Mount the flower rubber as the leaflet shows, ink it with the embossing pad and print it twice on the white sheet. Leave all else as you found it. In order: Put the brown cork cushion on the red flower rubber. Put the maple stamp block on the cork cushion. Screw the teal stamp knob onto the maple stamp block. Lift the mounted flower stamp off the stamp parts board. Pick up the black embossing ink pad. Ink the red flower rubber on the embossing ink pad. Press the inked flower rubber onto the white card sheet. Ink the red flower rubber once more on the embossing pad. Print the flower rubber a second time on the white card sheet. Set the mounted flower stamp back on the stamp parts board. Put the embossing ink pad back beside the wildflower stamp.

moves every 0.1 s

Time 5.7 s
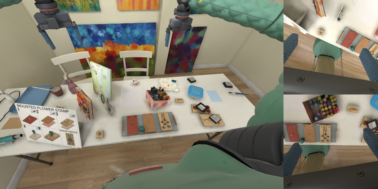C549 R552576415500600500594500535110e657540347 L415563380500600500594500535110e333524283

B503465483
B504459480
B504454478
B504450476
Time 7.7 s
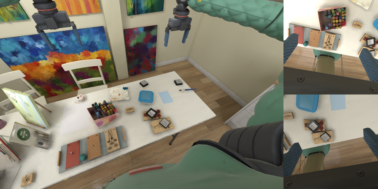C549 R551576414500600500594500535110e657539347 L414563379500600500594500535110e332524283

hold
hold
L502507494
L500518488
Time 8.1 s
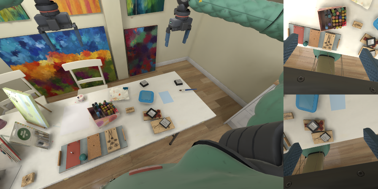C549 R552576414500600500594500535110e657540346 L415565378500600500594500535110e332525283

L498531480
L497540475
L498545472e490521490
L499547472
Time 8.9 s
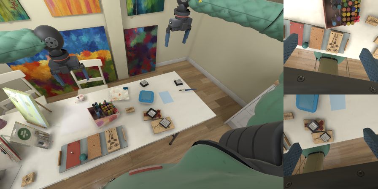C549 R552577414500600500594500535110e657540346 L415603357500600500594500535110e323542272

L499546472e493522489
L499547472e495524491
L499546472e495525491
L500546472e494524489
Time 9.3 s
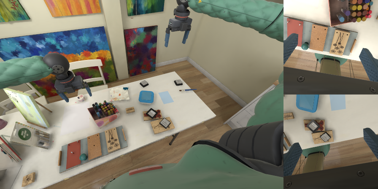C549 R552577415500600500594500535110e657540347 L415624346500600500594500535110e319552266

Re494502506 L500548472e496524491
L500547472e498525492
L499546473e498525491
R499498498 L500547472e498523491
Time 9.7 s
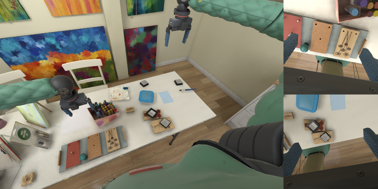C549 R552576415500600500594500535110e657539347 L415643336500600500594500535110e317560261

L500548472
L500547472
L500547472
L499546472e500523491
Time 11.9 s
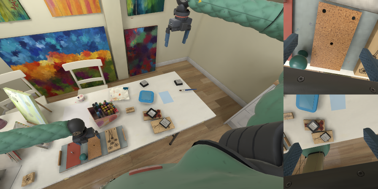C549 R552576415500600500594500535110e657540347 L415692313500600500594500535110e318586252

L505516499501499500500
L505521499
L501521500
L500520499
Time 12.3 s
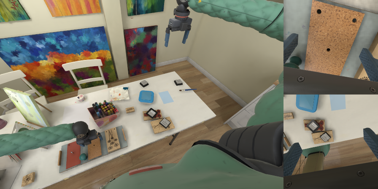C549 R552576415500600500594500535110e657539347 L417701313500600500593500536110e320591253

R499498498 L500517499e505507509
L500510498e503502508
Le502501505
hold
L499499499500500500460
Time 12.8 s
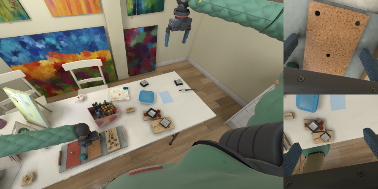C549 R552576415500600500594500535110e657539347 L417705313500600500593500536110e321592255

L499499499500500500460
L500499499500500500460
L500499499500500500460
L500499499500500500490
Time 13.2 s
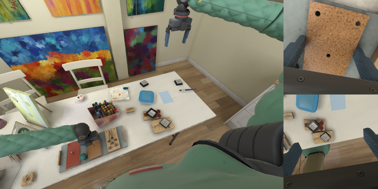C549 R551576415500600500594500535110e657539347 L417705313500600500593500536084e321592255

L499499499500500500490
L499499499500500500490
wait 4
L500490499
L499479500
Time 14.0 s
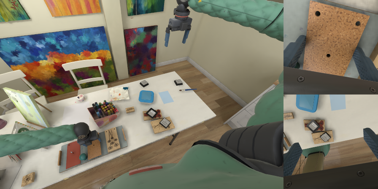C549 R551576415500600500594500535110e657539347 L417703313500600500593500536084e321592255

L494470505
L489468511
L486478514
L486490515e499489505
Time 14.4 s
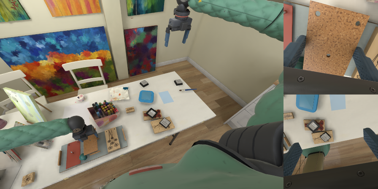C549 R551576415500600500594500535110e657539347 L413692318500600500593500536084e318586252

L491498509
hold
hold
L500498499
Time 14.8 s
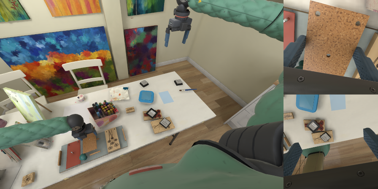C549 R552576415500600500594500535110e657540347 L411693319500600500593500536084e318584253

hold
hold
L492500493
L482500486
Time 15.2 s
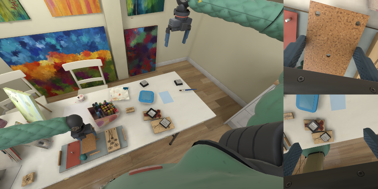C549 R551576415500600500594500535110e657539347 L409693318500600500593500536084e318584252

L470500477
L462500471e487487458
L458500467e488485454
L460500468e490485455
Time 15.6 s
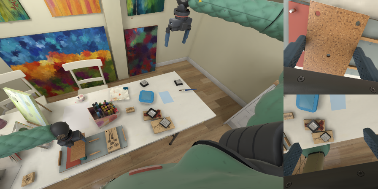C549 R552576415500600500594500535110e658539347 L394693307500600500593500536084e313579234

L467501475
L477503483
L489506491
L496508496
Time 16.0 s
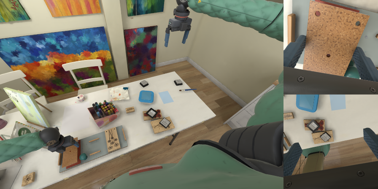C549 R551576415500600500594500535110e657540348 L386695301500600500593500536084e311576222

L500507499
L500506499
L500503499
hold
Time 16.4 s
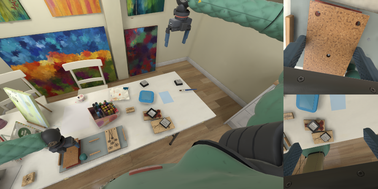C549 R552576415500600500594500535110e657540347 L386698301500600500593500536084e311577222

hold
hold
L500505499
L500510499
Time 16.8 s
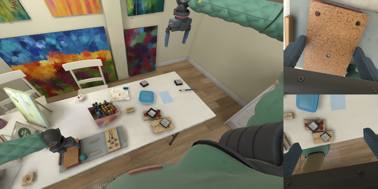C549 R552576415500600500594500535110e657540348 L386699301500600500593500536084e311578223

L500513499
L500513499
L500511499
L500508499
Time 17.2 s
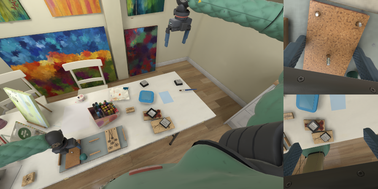C549 R552576415500600500594500535110e657540347 L386704301500600500593500536084e312580225

Le501501509
hold
hold
hold
L500499499500500500516
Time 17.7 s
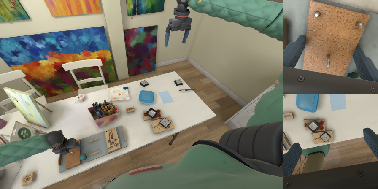C549 R552576415500600500594500535110e657539347 L386705301500600500593500536084e312580226

hold
hold
hold
L500498499500500500503
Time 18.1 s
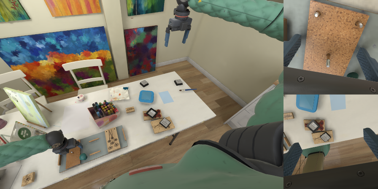C549 R552576415500600500594500535110e657539347 L386705301500600500593500536100e312580226

L500492499
L500485499500500500505
L500476499
L500471499
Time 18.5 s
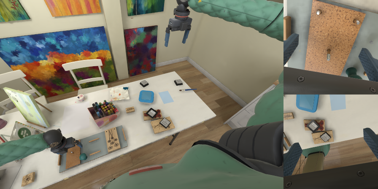C549 R552576415500600500594500535110e657539347 L386699301500600500593500536108e311578223

L500474499
L500481499
L500490499
hold
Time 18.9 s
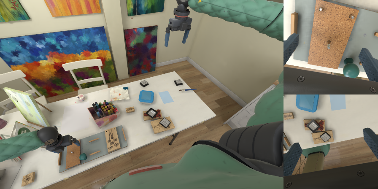C549 R552576415500600500594500535110e657539348 L386691301500600500593500536108e311575220

hold
hold
L510499503e501502516
L521499507e503506527
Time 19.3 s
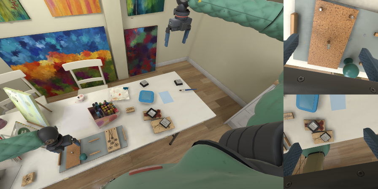C549 R552576415500600500594500535110e657539348 L387691301500600500593500536108e311575222

L535499514e506512541
L545499518e509516550
L550499520e512519554
L552499520e516521556
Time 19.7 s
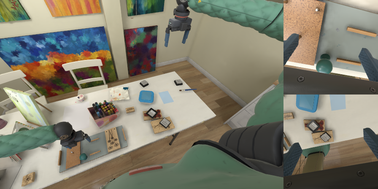C549 R551576415500600500594500535110e657539348 L404692309500600500593500536108e314581240

L552499520e519520557
L551498519e521518555
L551498520e525520554
L551499520e527519553
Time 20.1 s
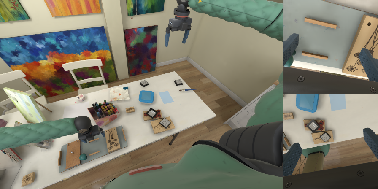C549 R552576415500600500594500535110e657539347 L426691317500600500593501536108e323589262

L549499519e528517550
L547499519e530516547
L536499514e524513535
L526499509e518509525
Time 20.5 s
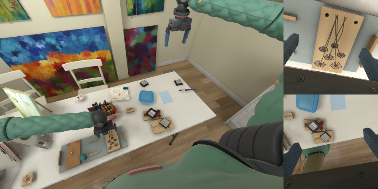C549 R551576415500600500594500535110e657539347 L444691325499600500593501536108e334596280

L512499503
hold
L500499499
L500499499
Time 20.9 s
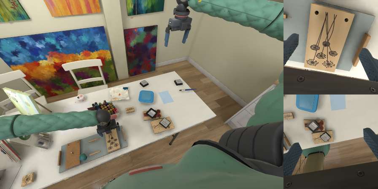C549 R551576414500600500594500535110e657539347 L448691326500600500593500536108e336597283

L500500499
L498505498
L496512496
L495517495
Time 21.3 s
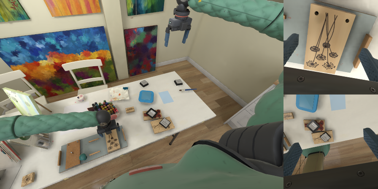C549 R551576415500600500594500535110e657539347 L447694326500600500593500536108e336598282

L496518496501500499500
L497518498e503507500
L499517498
L500515500
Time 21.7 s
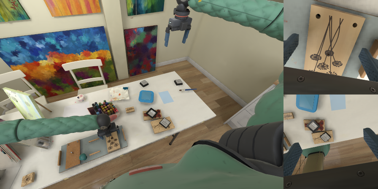C549 R551576415500600500594500535110e657539347 L446702325500600500593499536108e337601281

L500513499
L499507499
hold
hold
